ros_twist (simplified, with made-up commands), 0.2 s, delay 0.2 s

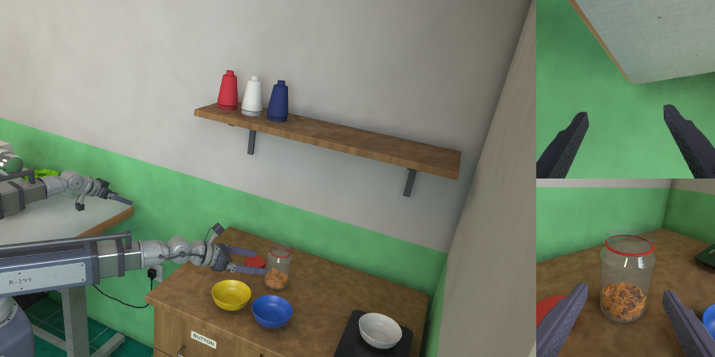R 555 -643 884, 67 -69 -29, -72 -70 0, 80. L 732 25 819, 81 -17 -56, 21 98 0, 80. Camera -422 -1038 1598, 86 34 -39, 41 -90 11

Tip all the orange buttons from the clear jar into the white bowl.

right_twist: {linear: {x: 0.093, y: -0.100, z: -0.006}, angular: {x: 0.01, y: 0.04, z: -0.03}}
right_gripper: {position: 0.080}
left_twist: {linear: {x: 0.000, y: 0.000, z: 0.000}, angular: {x: 0.00, y: 0.00, z: 0.00}}
left_gripper: {position: 0.080}
